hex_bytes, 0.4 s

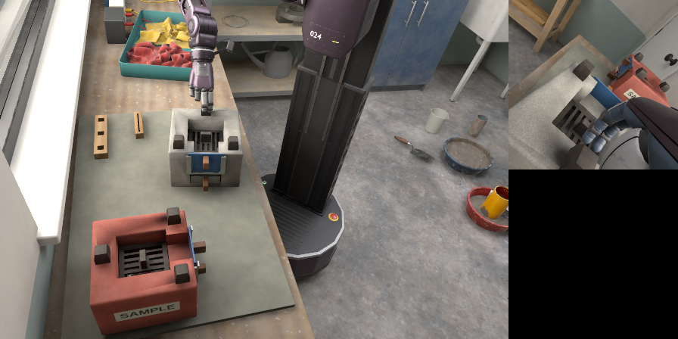R -64 643 896, 0 100 0, 10 0 -99, 30, tips 13 17 105, 21 60 106, 6 60 105, -8 36 47, -19 35 43. Base. Camera 815, 8 70 71, 99 -11 0

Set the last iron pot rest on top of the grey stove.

9DB7B84EB8008008004197F27718027F78A27FF8008A28008007F782D80D7ED845800800800
